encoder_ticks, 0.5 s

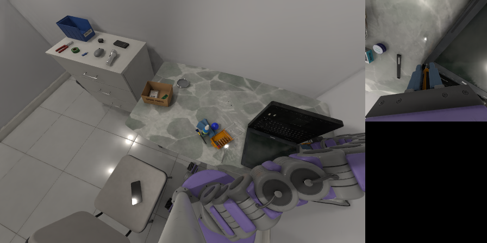R joints 18 21 15 14 -1 16 -99, 602 -352 61, 25 5 -97, -78 60 -17, 19. Torso joints 18. Base. Camera 25 173 796, 38 24 -89, 54 -84 0
2251,2285,2217,2208,2034,2235,927,19,18,0,0,2048

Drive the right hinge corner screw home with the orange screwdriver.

2253,2285,2219,2211,2042,2230,831,0,18,0,0,2048
